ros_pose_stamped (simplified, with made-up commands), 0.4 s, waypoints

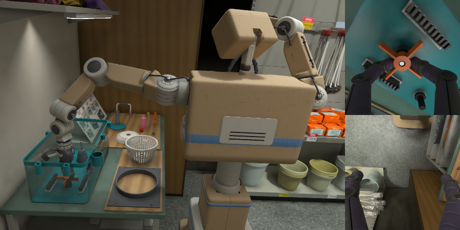R 390 -119 474, 0 0 -100, 0 100 0, 126, tips 0 -74 146, 0 74 147. L 25 681 48, 0 -1 -100, 73 68 -1, 23, tips 0 20 146, 0 -20 147. Base. Camera -874 323 711, 93 -7 -37, -4 -100 7
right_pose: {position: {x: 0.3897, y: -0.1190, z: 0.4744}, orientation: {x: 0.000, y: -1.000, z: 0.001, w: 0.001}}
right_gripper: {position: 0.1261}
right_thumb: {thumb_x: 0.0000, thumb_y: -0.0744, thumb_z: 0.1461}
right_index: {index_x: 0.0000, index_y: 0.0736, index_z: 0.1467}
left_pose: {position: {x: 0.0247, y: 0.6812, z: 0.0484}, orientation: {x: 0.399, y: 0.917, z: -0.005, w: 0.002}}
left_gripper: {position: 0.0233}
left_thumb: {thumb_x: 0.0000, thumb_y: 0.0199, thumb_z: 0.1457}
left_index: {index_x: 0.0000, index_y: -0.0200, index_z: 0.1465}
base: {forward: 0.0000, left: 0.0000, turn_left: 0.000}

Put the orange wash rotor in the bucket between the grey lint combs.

right_pose: {position: {x: 0.3898, y: -0.1190, z: 0.4743}, orientation: {x: 0.000, y: -1.000, z: 0.001, w: 0.001}}
left_pose: {position: {x: 0.0249, y: 0.6814, z: 0.0382}, orientation: {x: 0.399, y: 0.917, z: -0.005, w: 0.002}}
left_gripper: {position: 0.0083}
left_thumb: {thumb_x: 0.0000, thumb_y: 0.0136, thumb_z: 0.1438}
left_index: {index_x: 0.0000, index_y: -0.0107, index_z: 0.1435}
base: {forward: -0.0001, left: 0.0000, turn_left: 0.000}
